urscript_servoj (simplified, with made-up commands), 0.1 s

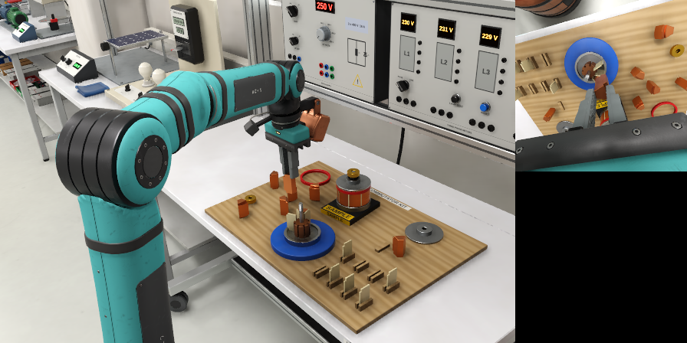R joints -39 2 102 -2 77 30, 537 376 195, 1 -3 -100, -16 99 -3, 17. Camera 30 -612 796, 35 81 -47, 90 -44 -9
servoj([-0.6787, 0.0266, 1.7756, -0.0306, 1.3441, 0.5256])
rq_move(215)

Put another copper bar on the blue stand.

servoj([-0.6833, 0.0357, 1.8053, -0.0287, 1.3043, 0.5332])
rq_move(255)
